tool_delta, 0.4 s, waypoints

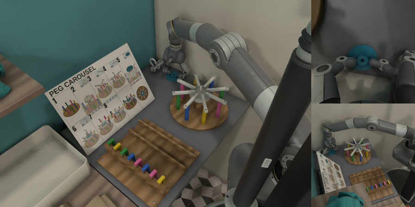R 63 844 1048, -4 100 2, -88 -4 48, 32, tips 0 -29 158, 30 119 162, 0 26 160, -30 123 158. Base. Camera 847, -3 71 70, 100 4 0

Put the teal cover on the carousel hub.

R500500500500500500486t500506500i500506494m500492501r500501499 B500500500
